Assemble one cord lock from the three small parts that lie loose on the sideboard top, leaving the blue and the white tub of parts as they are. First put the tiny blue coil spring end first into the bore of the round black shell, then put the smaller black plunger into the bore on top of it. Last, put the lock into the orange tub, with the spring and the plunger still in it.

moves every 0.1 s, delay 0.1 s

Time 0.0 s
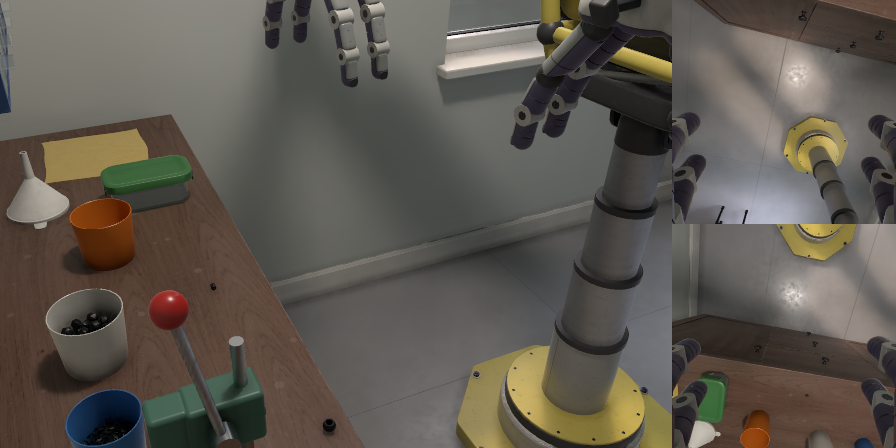C532 R495586521500600500558500419202t529383735i529616735m471616735r471384735e494520638 L580582411500600500442500581202t529617735i529383735m471383735r471617735e687517366

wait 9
L499501500t500499500i500501500m500501500r500499500
L493504501t500488500i500512500m500512500r500488500
L486508502r500488500
L481512502499501500500t500490500i500511500m500511500r500489500
L477514502t500494500i500511500m500511500r500489500
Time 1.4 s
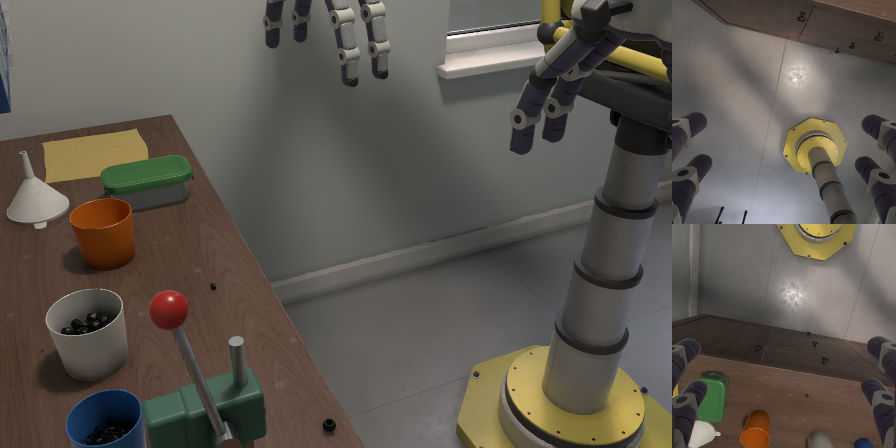C532 R495585521500600500558500419202t529383735i529616735m471616735r471384735e494520637 L578584412500600500442500581187t529606735i529394735m471394735r471606735e685517366

L475515503500501501500t500495500i500511500m500511500r500489500
L472516503500501502500t500494500i500511500m500511500r500489500
L469518503499502502500t500493500i500511500m500511500r500489500e477500505
L467519504t500492500i500511500m500511500r500489500e474499507
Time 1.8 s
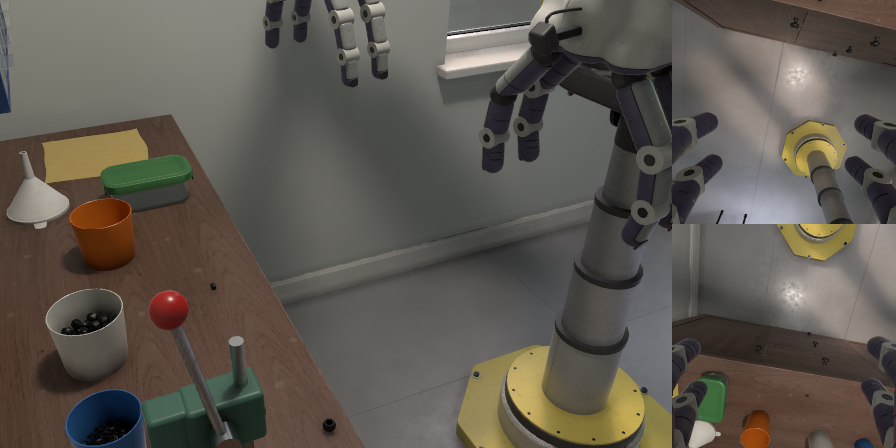C532 R495586521500600500558500419202t529383735i529616735m471616735r471384735e494520637 L567590413500600500443500582166t529599735i529407735m471407735r471593735e675518367

L466520504499501502500t500492500i500511500m500511500r500489500
L464521504500502502500t500492500i500511500m500511500r500489500
L464522503500502502500t500491500i500511500m500511500r500489500
L463522504499502503500t500491500i500511500m500511500r500488500
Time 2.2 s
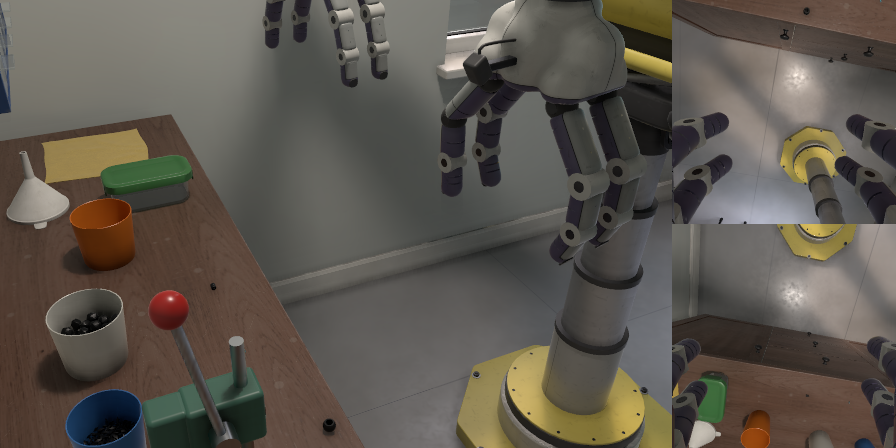C532 R495586521500600500558500419202t529383735i529616735m471616735r471384735e494520637 L554598414500600499445501583142t529588735i529420735m471420735r471580735e662519370

L463521504t500491500i500512500m500512500r500488500e472505509
L464521505499501503500t500491500i500512500m500512500r500488500e472505510
L464521504499502503500t500490500i500512500m500512500r500488500e474507509
L464522504t500490500i500512500m500512500r500488500e474510509
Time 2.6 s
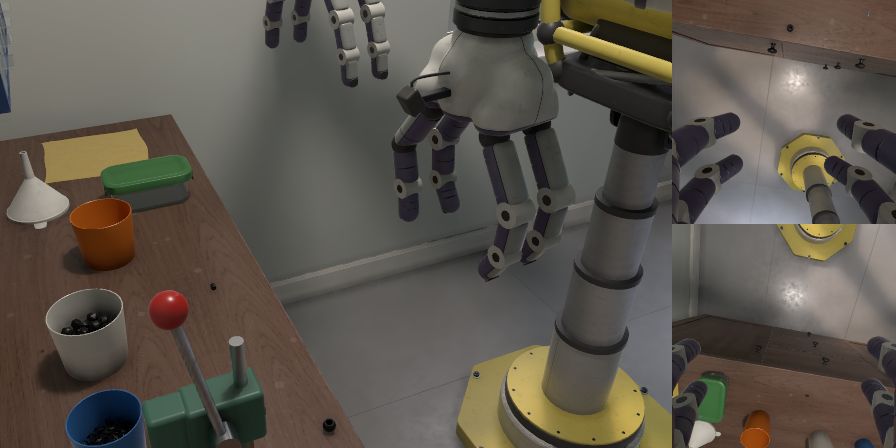C532 R495585521500600500558500419202t529383735i529616735m471616735r471384735e494520637 L539606415500600499447501584116t529576735i529435735m471435735r471565735e649521374

L463522504499502503500t500489500i500512500m500512500r500488500e474510510
L464521504t500489500i500512494m500512494r500488493e474510511
L464521504499501503500t500488500i500512486m500512486r500488486e476510511
L464521504499501504500t500488499i500512478m500512478r500487477
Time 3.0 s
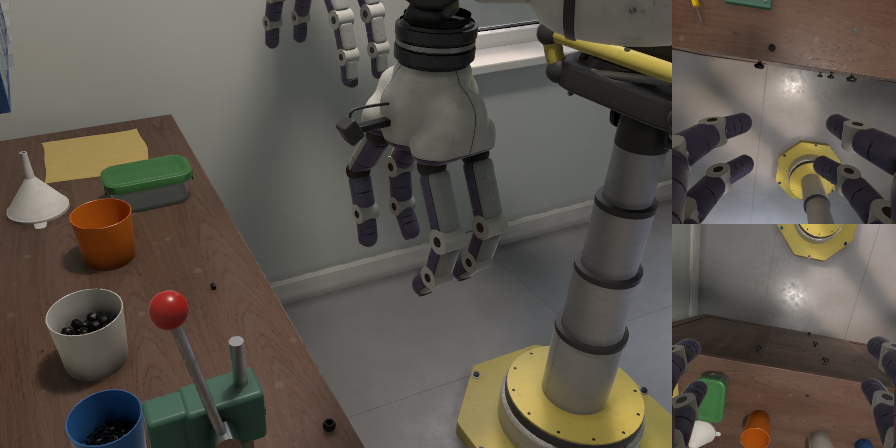C532 R495586521500600500558500419202t529383735i529616735m471616735r471384735e494520637 L524616417499600498449501586086t529562735i529450733m471450733r471549733e636526379

L464521504499502503500t500488494i500511482m500511482r500489483
L463521504499502503500t500488486i500511490m500511490r500490490
L463521504499502503500t500489483i500510497m500510497r500490498
L464521504t500488483i500512500m500512500r500488500
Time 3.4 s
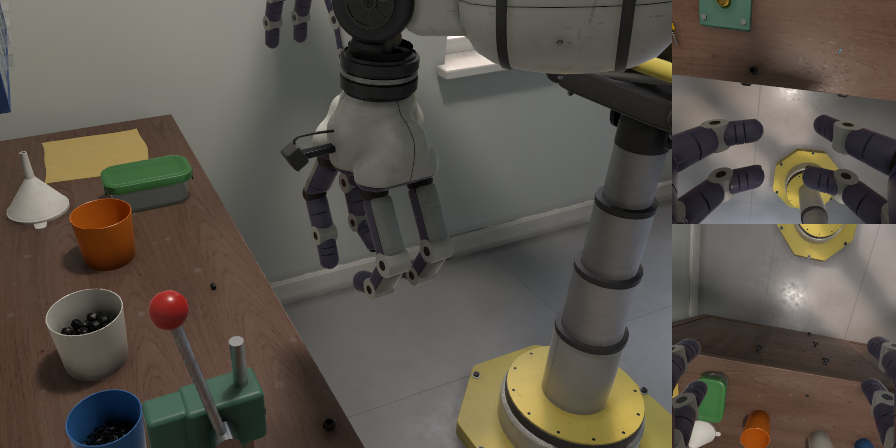C532 R495586521500600500558500419202t529383735i529616735m471616735r471384735e494520637 L509624418498600498450500587054t529546728i529466711m471466711r471533711e623532385

L463521504498501503500t500490489i500510500m500510500r500490500
L463521504498501503500t500492494i500505500m500505500r500495500
L464522504499502503500t500493499i500503500m500503500r500497500
L463521504499502503500t500493500
